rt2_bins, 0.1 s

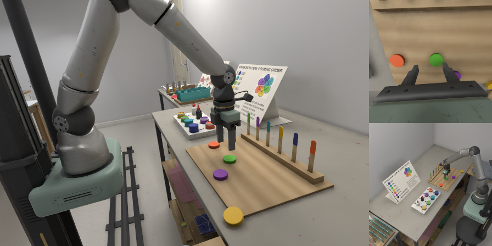R 499 -101 70, 0 1 -100, 6 -100 -1, 62. Base. Camera 208 -686 383, 24 91 -33, 95 -29 -11

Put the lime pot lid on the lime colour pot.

0 129 124 125 128 128 128 111 128 128 128
